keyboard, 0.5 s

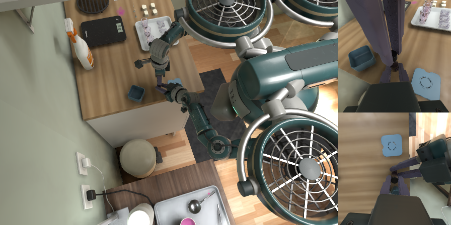R -2 857 470, 0 100 0, 11 0 -99, 17. L 2 912 467, -53 64 56, 73 0 68, 17. Camera 954, 5 94 35, 100 -5 0

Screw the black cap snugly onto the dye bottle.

R> a1 f5 w1 x17 L> x17
